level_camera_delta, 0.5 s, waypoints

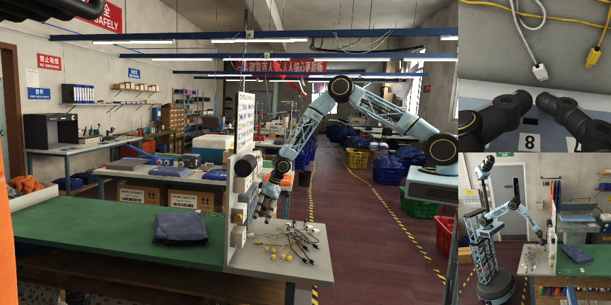R 186 570 1637, -31 95 5, -14 0 -99, 2, tips 0 -14 175, 30 122 160, 0 11 177, -30 124 157. Base. Camera 702, 0 15 99, 100 -3 0

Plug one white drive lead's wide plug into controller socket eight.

R491499501500500500503t500499500i500503497m500502500r500501500
